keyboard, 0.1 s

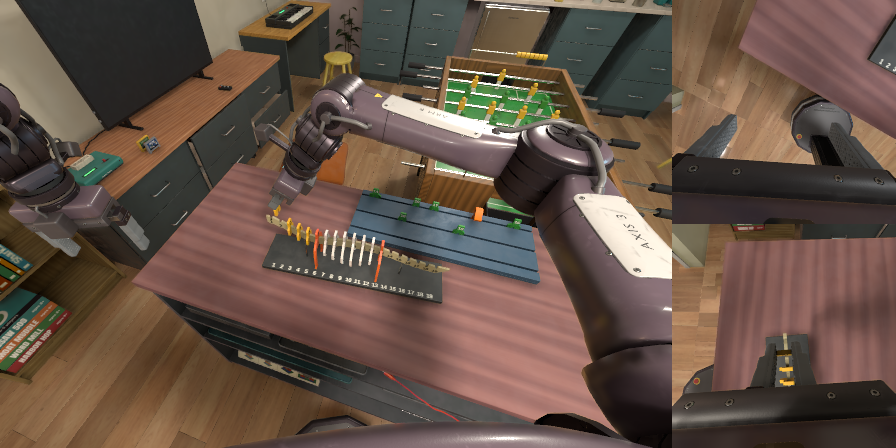R -135 450 448, -51 85 12, 22 0 98, 17. L -409 410 293, 0 100 0, 99 0 11, 110. Base. Head -7 50. Camera 676, 0 77 64, 100 0 0

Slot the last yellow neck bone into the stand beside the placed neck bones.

R> d1 f6 w1 x17
